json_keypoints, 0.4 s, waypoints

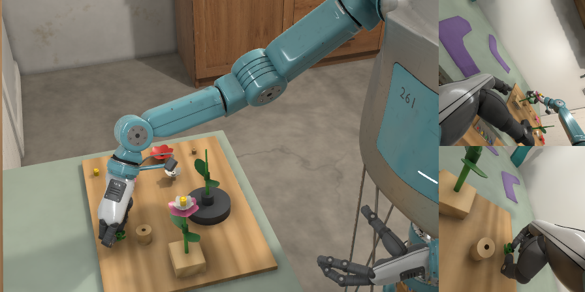R 632 -257 35, 11 -11 -99, 68 73 0, 7, tips 17 30 107, 18 61 109, 6 43 69. L 303 54 180, 30 -95 2, -88 -27 40, 96, tips 15 12 123, 21 -106 124, 4 -106 125. Camera 787 598 924, -33 -72 -62, -90 43 -1
{"right": {"points": [617.7, -243.7, 153.6, 622.3, -266.7, 35.2, 640.7, -247.0, 35.1], "thumb": [17.4, 30.4, 106.9], "index": [17.8, 61.2, 108.6], "middle": [6.2, 43.5, 68.8]}, "left": {"points": [266.3, 168.6, 177.5, 252.1, 38.5, 203.1, 353.7, 70.1, 156.8], "thumb": [15.2, 11.9, 123.1], "index": [21.2, -105.6, 124.3], "middle": [4.1, -106.1, 125.3]}}

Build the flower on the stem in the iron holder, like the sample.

{"right": {"points": [593.7, -246.3, 185.7, 599.2, -267.7, 67.2, 615.1, -251.0, 67.2], "thumb": [17.3, 32.3, 105.6], "index": [18.0, 57.3, 106.9], "middle": [6.1, 43.5, 69.4]}, "left": {"points": [266.6, 168.5, 176.8, 252.4, 38.5, 202.4, 354.0, 70.0, 156.1]}}
